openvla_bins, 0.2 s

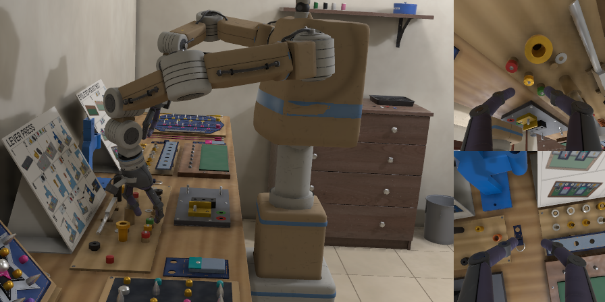R -261 -56 1873, -34 91 24, 17 -19 97, 38, tips 0 -28 145, 0 27 146. L -198 158 1421, 16 85 50, -79 -19 59, 49, tips 0 33 146, 0 -32 147. Base. Camera 562, 5 -97 -24

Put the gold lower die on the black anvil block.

128 128 128 128 128 128 77 128 128 128 128 128 128 128 129 128 128 128 128 97 128 128 128 128 128 128 128 128 128
